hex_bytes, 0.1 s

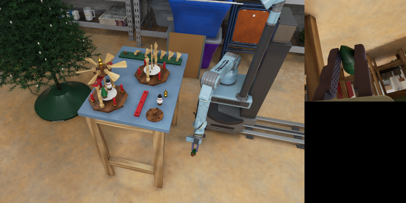R 287 1285 800, -9 84 -54, 89 -17 -41, 19. Base. Camera 1580, -1 71 71, 100 2 0

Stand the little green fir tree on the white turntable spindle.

7C381379D800800800FFF800800800
